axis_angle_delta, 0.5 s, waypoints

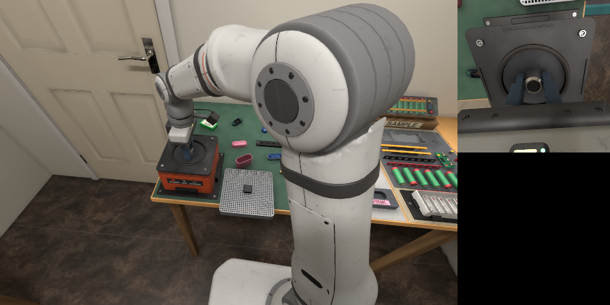R 410 343 108, 0 0 -100, -100 -4 0, 27. Base. Head 8 48. Camera 2 161 579, 66 9 -74, 14 -99 0

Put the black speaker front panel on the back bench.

position: 1.2 -0.9 2.9; rotation: 0.81 -0.57 0.14 0.1; gripper: 0.0
base: 0.0 0.0 0.0
